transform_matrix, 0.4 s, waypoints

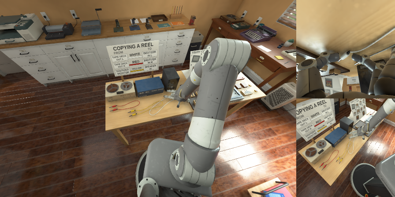R 607 -20 6, 43 -7 -90, 24 97 4, 33, tips 0 -29 156, 30 128 154, 0 27 160, -30 123 158. Camera 10 169 812, 56 10 -82, 17 -98 0
matrix: -0.868 0.240 0.434 0.607 0.234 0.970 -0.067 -0.020 -0.437 0.044 -0.898 0.006; gripper: 0.033; thumb: 0.000 -0.029 0.156; index: 0.030 0.128 0.154; middle: 0.000 0.027 0.160; ring: -0.030 0.123 0.158

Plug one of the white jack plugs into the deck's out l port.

matrix: -0.869 0.240 0.432 0.606 0.235 0.970 -0.067 -0.018 -0.435 0.043 -0.900 0.003; gripper: 0.025; thumb: 0.000 -0.025 0.157; index: 0.030 0.125 0.157; middle: 0.000 0.022 0.160; ring: -0.030 0.126 0.156
